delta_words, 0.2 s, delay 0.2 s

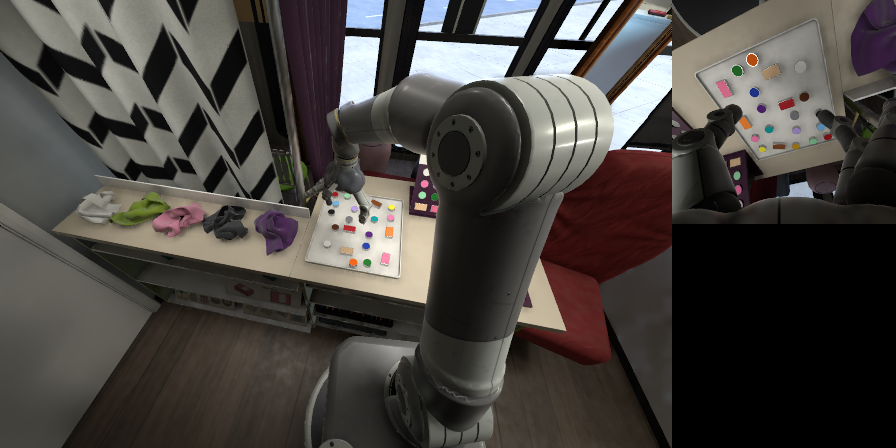R 26 568 518, 0 100 0, -82 0 58, 106, tips 0 -70 176, 30 125 157, 0 59 178, -30 125 157. Base. Camera 771, 0 78 62, 100 0 0

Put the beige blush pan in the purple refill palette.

R right 4 down 47 near 12 cw 17 close 30t500514500i500501500m500481500r500501500
